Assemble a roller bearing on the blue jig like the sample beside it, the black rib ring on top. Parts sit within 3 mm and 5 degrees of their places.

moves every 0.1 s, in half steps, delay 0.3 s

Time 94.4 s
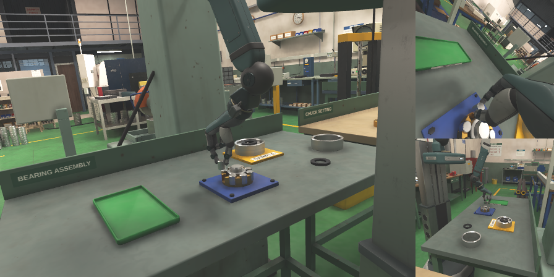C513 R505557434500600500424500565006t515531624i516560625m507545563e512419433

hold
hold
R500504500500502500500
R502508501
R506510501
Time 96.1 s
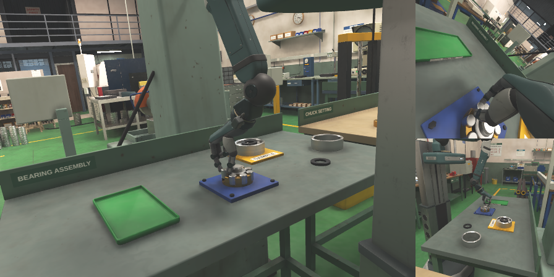C513 R507563434500600500425500566006t517531624i516561626m507545563e513425434

hold
hold
R502500496
R501500498
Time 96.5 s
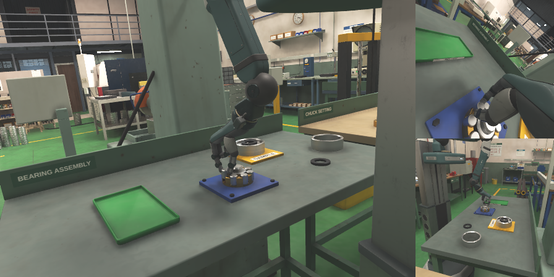C513 R508563433500600500424500565006t516532624i516561626m507545563e512426434

R500500500500500500500
hold
Rt501514496i502483494
hold
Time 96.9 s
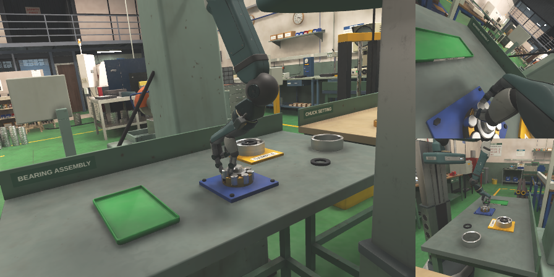C513 R508563433500600500424500565006t516532624i516561626m507545563e512426434

hold
R501500498
R504500496
hold
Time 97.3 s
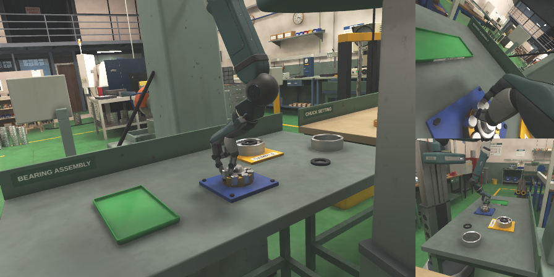C513 R508563433500600500424500565006t516532624i515561626m507545563e512426434

hold
hold
hold
R500500500
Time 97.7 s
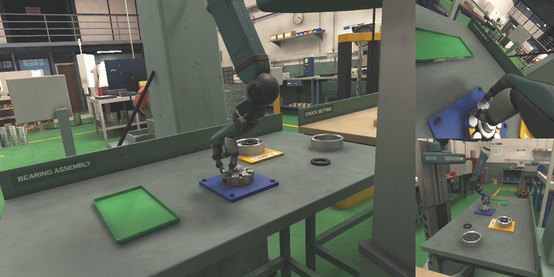C513 R508563432500600500424500565006t516532624i515561626m507545563e512426434

R499500502
hold
R499498502
hold
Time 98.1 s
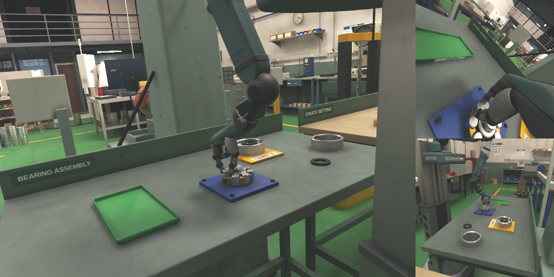C513 R508563432500600500424500565006t516532624i515561626m507545563e512426434

hold
Rt500512497i502488496
R499498502t500504499i501496499
Rt500499500i500501500
R500498500t500497500i499503500
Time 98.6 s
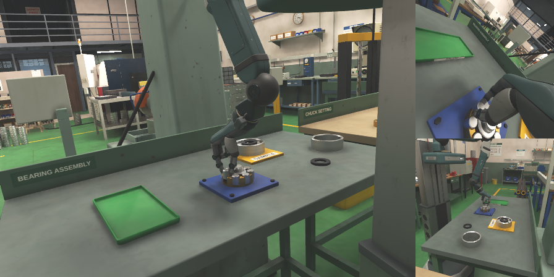C513 R508563432500600500424500565006t516531624i515561626m507545563e512426434

Rt500496500i499505500
Rt500493499i500509499m500498503
Rt499496500i500506500m500497505
Ri500503500m500499507
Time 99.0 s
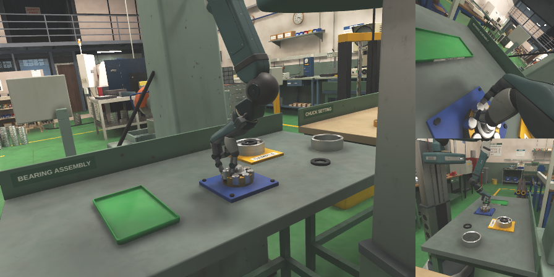C513 R508562433500600500424500565011t516528625i515564626m507545563e512426434

R502490501m500500506
R505474503500502500500m500501506
R520464514500508500500t500489500i500511500
R542462532502516501500t500477500i500523500
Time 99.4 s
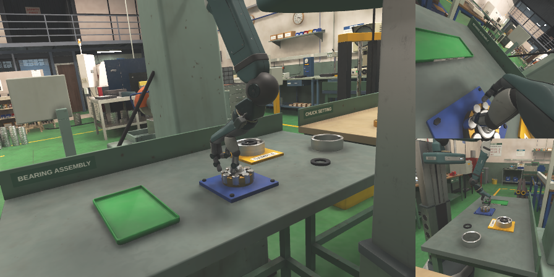C513 R508562433500600500424500565018t515524625i515570626m507543570e512425434

R560472546504524502500t500470499i500530499
R572488554503530504500t500475498
R574498557502530501500t500485498i500513498
R574500557502530501500
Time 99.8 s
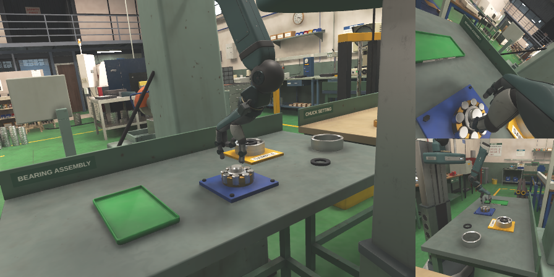C513 R516554439499600501432498574050t515503625i515593626m507543574e519418440

R574500557504530502500
R577500556504530502500
R579500557504530500500
R580500560504530500500
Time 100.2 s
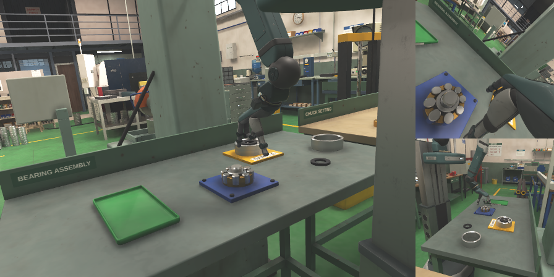C513 R531554451498600503451496587071t515488623i515604624m507543574e535419452

R581502561504530500500
R583500562504530500500
R585500563504530500500
R588500566504528500500
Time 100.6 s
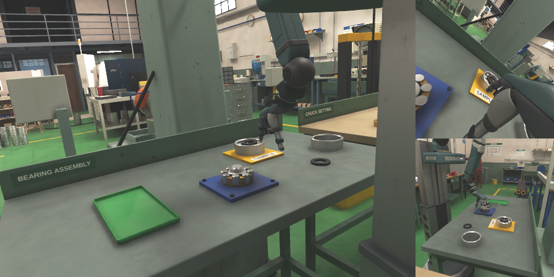C513 R548554464498600506472493596071t515488623i515604624m507543574e553419460

R589500567504526500500
R592500566504526500500
R592500566505524498500
R591498568505522498500
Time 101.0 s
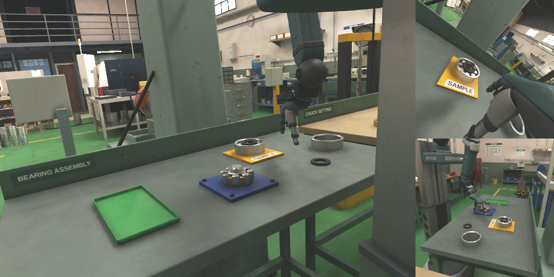C513 R566554479499600510494490599071t515488623i515604624m507543574e571418463

R591498568505522498500
R590500565505520498500
R585502563505518498500
R580504558505516498500
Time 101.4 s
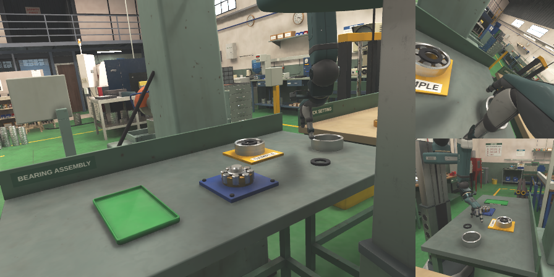C513 R586554494501599513511487598071t515488623i515604624m507543574e586418462

R564510546503512499500
R540518527501506498500
R521518513501502498500
R509514504
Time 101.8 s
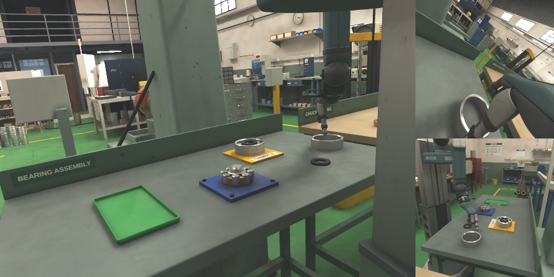C513 R602556506503599516523484596071t515488623i515604624m507543574e596420461

R504508502
hold
hold
hold
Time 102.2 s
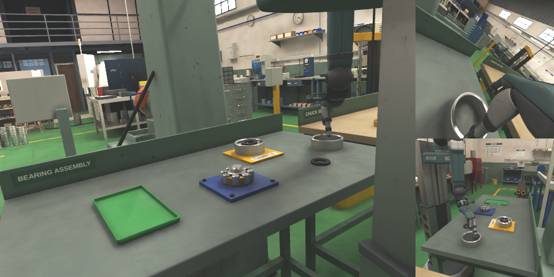C513 R605559508504599516524484596071t515488623i515604624m507543574e597424461

Rt500499500i501503499m499500501
Rt500493497i502510496m499505512
Rt500485492i504516492m498527535
Rt502481487i505519487m498564537
Rt501483487i504517487m499577518
Rt499490491i502512490m500554500
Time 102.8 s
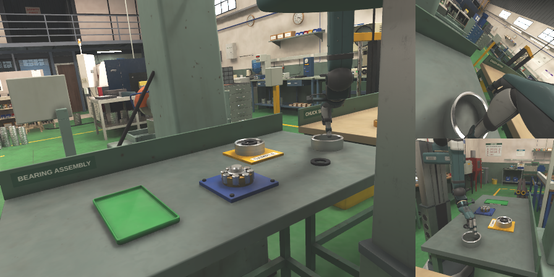C513 R605559508504599516524483596086t515480620i517612621m505550591e597424461

Rt496496496i501506494m500524494
Rt498499498m500510495
Rt501499499m500506497
R500504500t502507507i500486511m500491509
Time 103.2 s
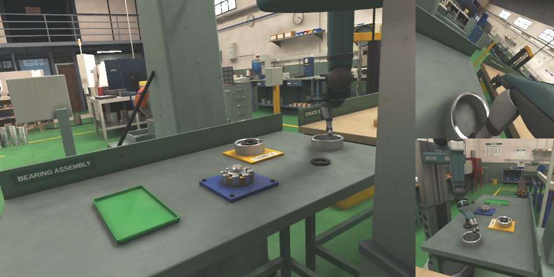C513 R605559508504599516524483596096t514464607i521630608m504624611e597424461

R500508500t501512509i500487510m500489509
R501514498t500511508i500488509m500488509
R501520498t500509505
R500524500t500502503i500497501m500499500
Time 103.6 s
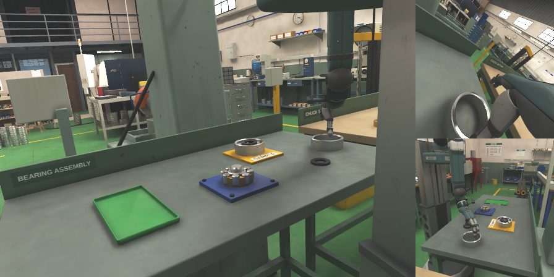C513 R605559508504599516524483596096t515468611i521623613m504624614e597424461

R500528500t500506502i500490503m500496500
R500528500t500497498i501500500m500499501
R500528500t500498498i500503499
R500524500t500502501i500503499m500502500
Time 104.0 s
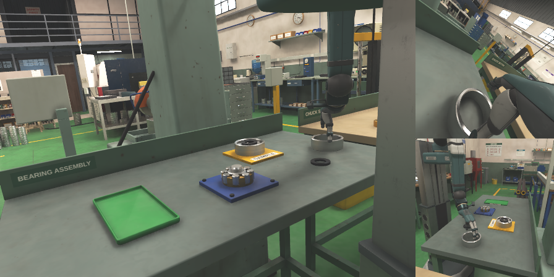C513 R605565508504599516524483596096t515478618i521612619m504615619e597430461

R500522500t500514505i499492503m500496501
R500516500t500499500i500501500m500501500
R501510498t500499500i500501500m500500501
R499506497t500494498i500502499m500502500
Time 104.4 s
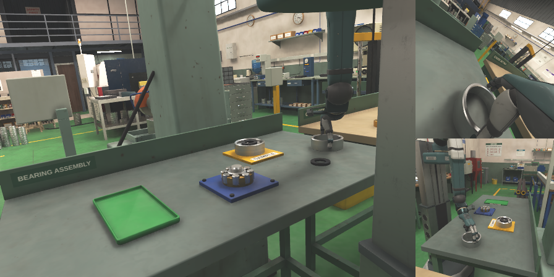C513 R605570508504599516524483596096t515482619i521613619m504615620e597436461

hold
hold
Rt500505503m500494503
Rt500504502
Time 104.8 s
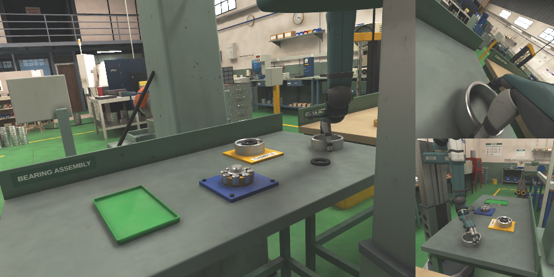C513 R605572508504599516523483596096t515479618i521616618m504615621e597437461

Rt500506503m500495503
Rm500499500
Rt500513503i500491503m500494500
Rt501527505i499482506m500489502
Rt501537503i499475506m500484502
Rt501533503i499476506m500484502
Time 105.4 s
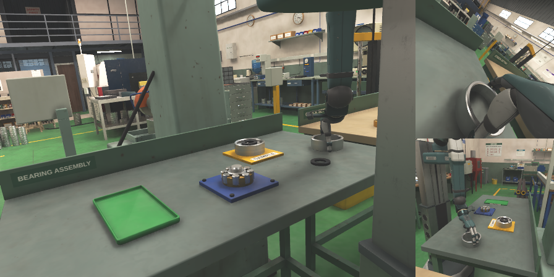C513 R605572508504599516523483596096t515489622i521613619m504611623e597437461

Rm501484502
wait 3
R501500498
R501496498
R501492498
R502488501
R502480501
R502466501
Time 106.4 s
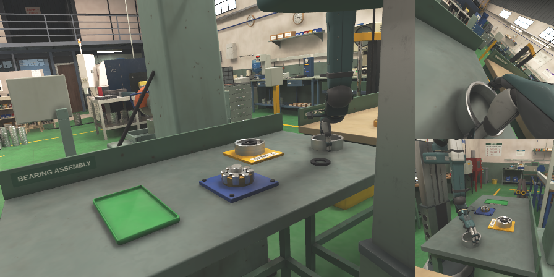C513 R605572508504599516524484596096t515489622i521613619m504611623e597437461

R500452500
R487432489502498501500t499530502i499475506m501482502
R470416476502496501500
R446438455500490500500
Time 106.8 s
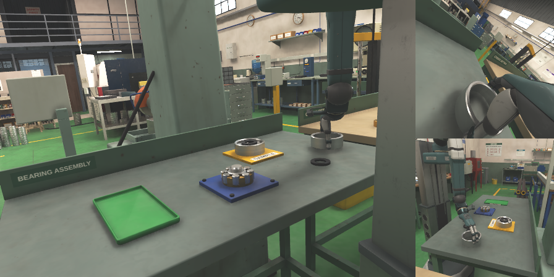C513 R605567508504599516524484596096t516490623i521614619m504612623e597431461

R423470439500484500500
R412490429500482500500
R412494431500480500500t498530502
R412498429500480500500
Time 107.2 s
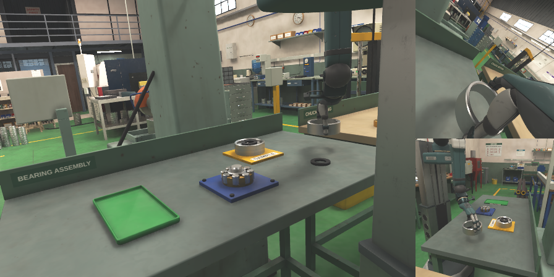C513 R597555501503599516518483597096t516490623i522614619m504612623e591419462

R411498428500478500500
R410498430500476500500
R410496430499476502500
R410496430499474502500
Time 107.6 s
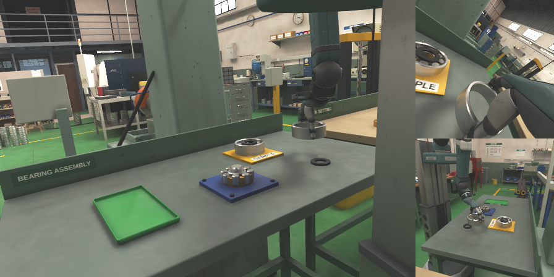C513 R580554488501599517506483598096t516490623i522614619m504612623e582420463

R411496428500470500500
R411496428502468501500t497529502i498474506m502481502
R411496428501468503500
R411496428499466502500
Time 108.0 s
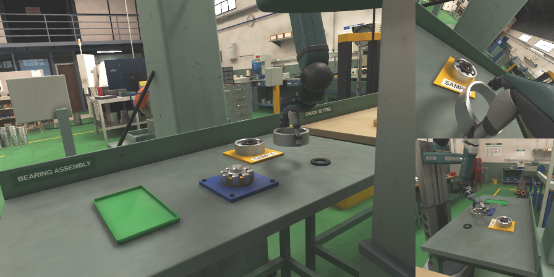C513 R559554470498599517484483597096t516490623i522614619m504612623e561424462

R412494431500464500500
R412494429500464500500
R414496430499464502500
R419498435499466502500
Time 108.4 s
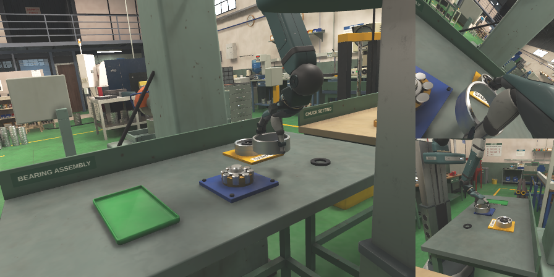C513 R539554455494599516460483590096t515490623i522614619m504612623e540427455

R426502443499468502500
R449510459500478500500
R470514476499488502500
R486512488499494502500
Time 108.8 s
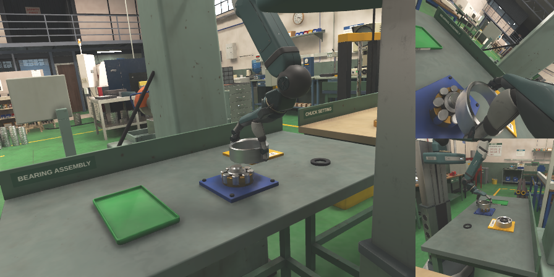C513 R524555442490599514440483578096t515490623i522614619m504612623e525428446

R496506496
R501500498
R501496498
hold
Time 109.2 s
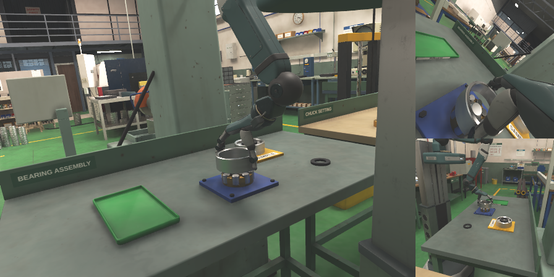C513 R516558436488599512431483571096t515490623i522614619m504612623e518432440

Rt499528502
R502496501
R502502501
R503510499
R503520499
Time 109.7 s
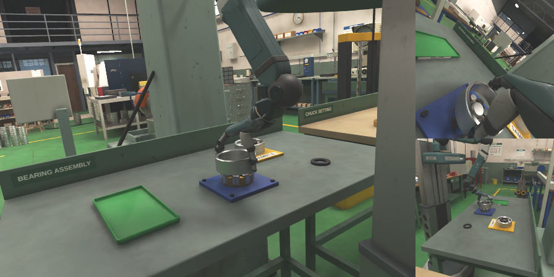C513 R516559436488599512431483571096t515490623i522614619m504612623e517432440

R502526501
R502528501
R501522498
R501514498
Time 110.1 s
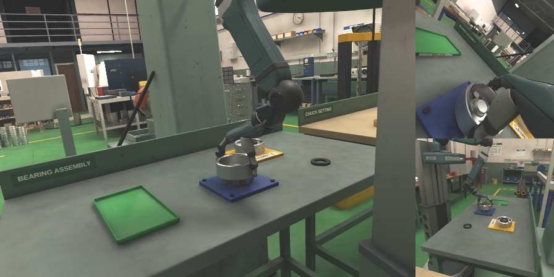C513 R516564436488599512432483571096t515490623i522614619m504612623e518437439

R503506499
R502500501
Rt499527502i497473506m501480502
hold
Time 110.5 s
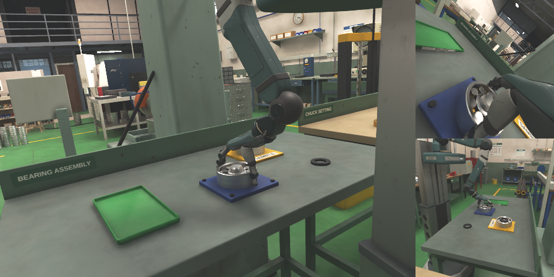C513 R516569436488599512432483571096t515490623i522614619m504612623e518441439

hold
R501502498t500513502i499487504m501490502
Rt499500500i501500500m501500500
R502500501t500498500i501502499m501502499
Rt500496499i500503497m500503497
Rt500492497i499510492m500508493
Rt498486492i499512490m500509492
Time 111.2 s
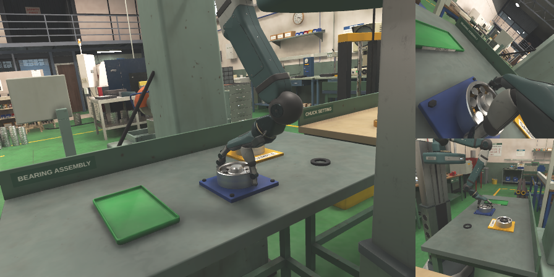C513 R516569436488599512431484571096t515489623i522616618m504614623e518441439

R500498500t499489494i500506496m500505497
R500488500t501496497i500497502m500497502
R500474500t502502501i500492507m500495504
R500464500496500496500i500491507
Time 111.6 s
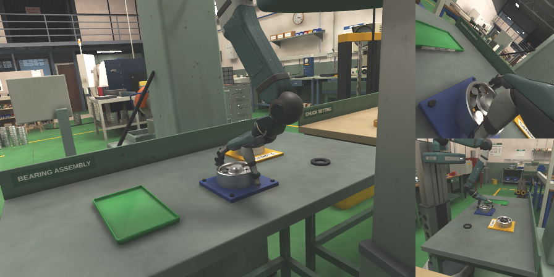C513 R516569436488599512432483571096t514479619i521625611m504621616e518442439

R500462500493500492500t501502501m500498501
R499468502491500491500
R498476504489500490500
R498482504489500490500
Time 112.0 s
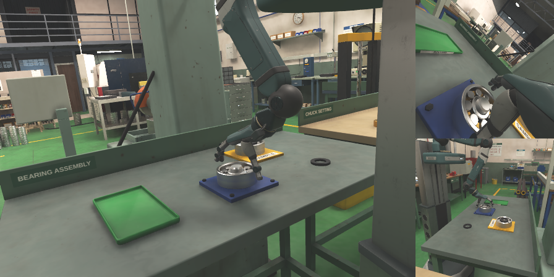C513 R516564436489599511431485571096t515476617i521620615m504618619e518436440

R499486502491500491500t499500500
R500488500494500495500
R500492500496500496500
hold
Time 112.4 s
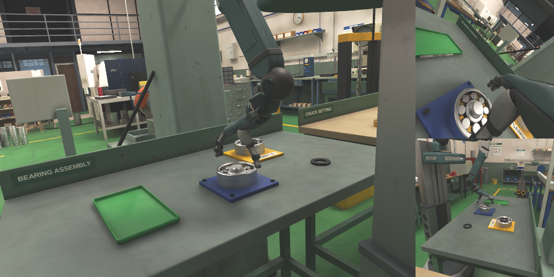C513 R516558436497600503431496572096t516477617i521616618m504617619e518423440

hold
hold
Rt500501501i499498502m500493502
Rt500504503i497495504m500467500
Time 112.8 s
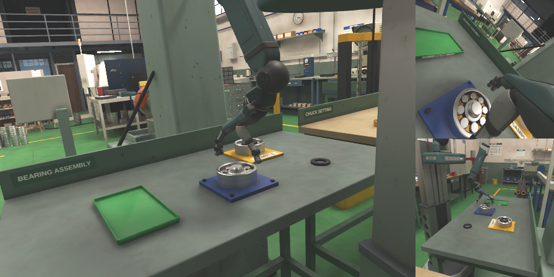C513 R516557436500600500430500572096t515478617i521616618m504617619e518421439

Rt500507504i495492505m500442482
Rt500509504i495491504m502441463
Rm503464459
hold
hold
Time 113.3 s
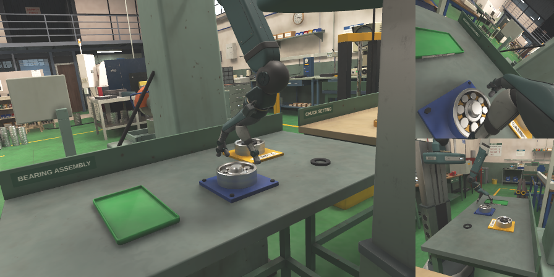C513 R516557436500600500430500572092t515482621i517611622m504567610e518421439

Rm500499496
hold
hold
R513500504500504500500t501515502i500484502
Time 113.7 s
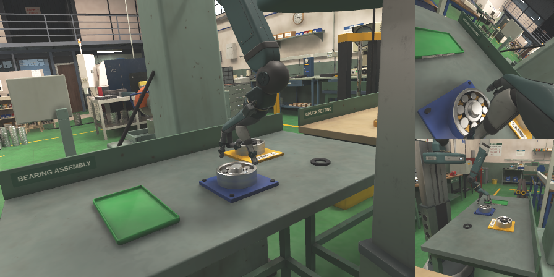C513 R516557436500600500430500572073t515488623i515606623m506544576e518421439

R530500511500510500500t501517499i500482498
R553500520500518500500t500516496i500485495
R572500527500526500500t500511489i501486483
R582500532500530500500t500511485i501489486
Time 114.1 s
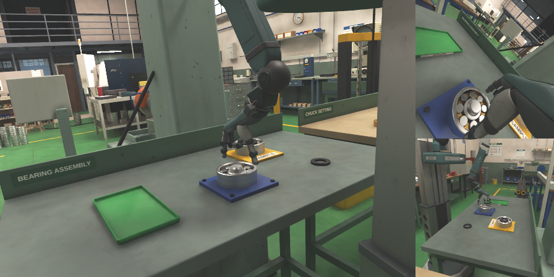C513 R519557437500600500433500574053t515500624i515592625m506544574e520421442

R588500535500532500500t501512487i501490490
R588500535500534500500t501513493i501491498
R587500532500534500500t501510497i501494499
R585500531501532498500i501495500
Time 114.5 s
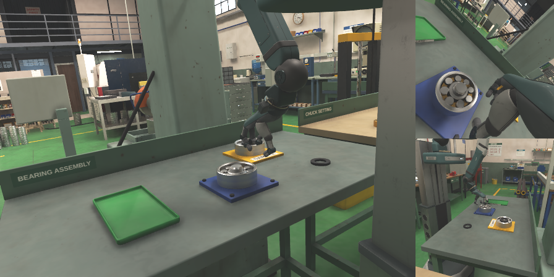C513 R536556444500600500451500587029t516516609i516576608m506544574e535423452

R584500533501532498500t500499500i500498499
R586500534500534500500t500502498i501492497m500500498
R587500532500534500500t500501500i500498500m500499500
R589500533501532498500t501503500m500500501
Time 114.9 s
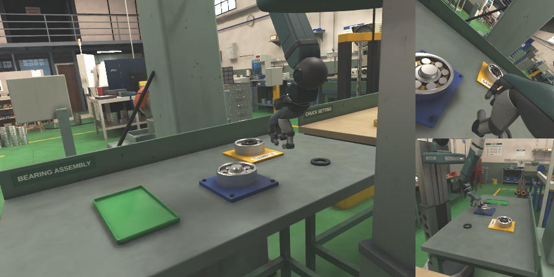C513 R551557450500600500471500596016t517525606i517569608m506544574e550424459

R590502534501530498500t500504500i500496500m499500500
R589514531501530498500t501511497i502489496m500500497
R581528530500528500500t500501500i500499500m500500501
R554546518500518500500t500497501i499505502m500500502
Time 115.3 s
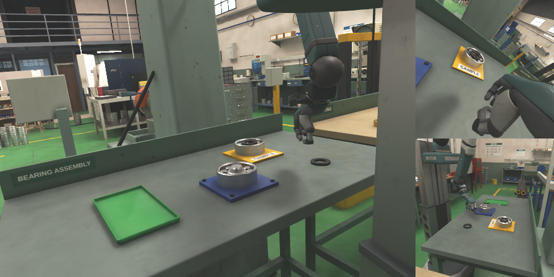C513 R572557458500600500499500600012t517527606i518565607m506543574e576423463

R526558506
R510548503501502498500
R504532500
R501518498
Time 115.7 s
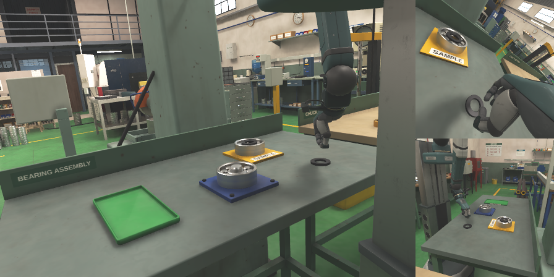C513 R584566462500600500513500599010t517529606i518565608m506543574e588431463

R500510500
hold
hold
hold
